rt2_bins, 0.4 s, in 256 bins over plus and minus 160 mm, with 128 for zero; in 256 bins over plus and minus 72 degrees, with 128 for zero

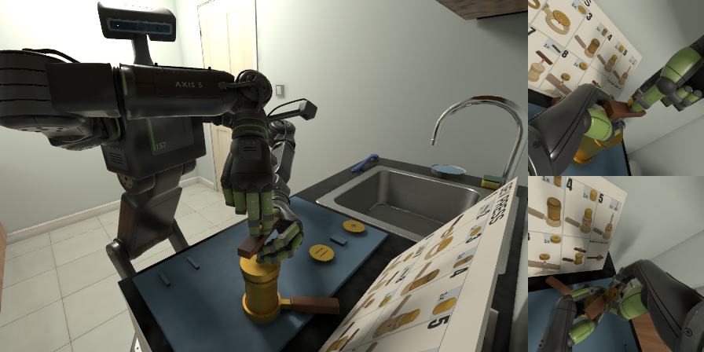R 552 -199 199, -1 0 -100, 53 -85 0, 20, tips 15 30 124, 24 65 125, 6 65 125, -10 43 56, -22 42 51. L 554 -202 142, -8 -99 -15, -100 8 -1, 5, tips 15 -35 124, 24 -54 124, 7 -55 125, -11 -43 56, -22 -41 51. Base. Camera 743 -488 420, -49 79 -37, 85 52 -3

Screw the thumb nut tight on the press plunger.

0 128 128 129 128 128 128 197 127 115 131 129 135 129 128 135 130 128 128 128 128 128 128 128 128 128 128 128 128 255 128 128 128 128 128 128 128 128 128 128 128 128 128 128 128 128 128 128
